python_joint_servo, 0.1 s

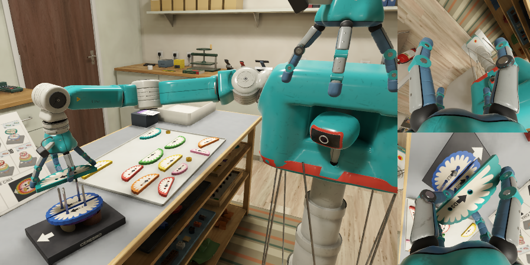R joints 38 77 -20 61 -104 99 -86, 435 -649 170, -1 -1 -100, -28 -96 1, 49, tips 0 -31 122, 80 0 120, 0 31 122, -85 0 118. L joints 123 19 -62 54 -69 114 -20, 418 -19 477, 0 0 -100, 0 -100 0, 126, tips 0 73 123, 73 0 123, 0 -73 123, -73 0 123. Torso joints 434. Base. Camera 895 -16 550, -84 -41 -35, -44 90 1
right.servo_j([0.666, 1.336, -0.354, 1.067, -1.816, 1.731, -1.507])
right.gripper.move(0.049)
right.move_thumb(0.000, -0.031, 0.122)
right.move_index(0.080, 0.000, 0.120)
right.move_middle(0.000, 0.031, 0.122)
right.move_ring(-0.085, 0.000, 0.118)
left.servo_j([2.147, 0.331, -1.083, 0.944, -1.202, 1.993, -0.353])
left.gripper.move(0.126)
left.move_thumb(0.000, 0.073, 0.123)
left.move_index(0.073, 0.000, 0.123)
left.move_middle(0.000, -0.073, 0.123)
left.move_ring(-0.073, 0.000, 0.123)
torso.move(0.434)
base.move(0.000, 0.000, 0.000)

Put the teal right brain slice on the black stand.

right.servo_j([0.657, 1.330, -0.357, 1.063, -1.818, 1.718, -1.510])
right.gripper.move(0.034)
right.move_thumb(0.000, 0.002, 0.103)
right.move_index(0.075, 0.000, 0.122)
right.move_middle(0.000, -0.013, 0.092)
